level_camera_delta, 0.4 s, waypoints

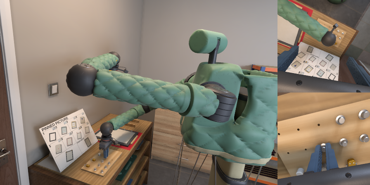R -184 751 1084, 0 100 0, -34 0 -94, 10. L -156 283 1115, 0 100 0, -15 0 -99, 110. Base. Camera 794, 2 25 97, 100 -6 0

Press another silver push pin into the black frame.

R523462541500500500490 L500500499500500500500 B500500500
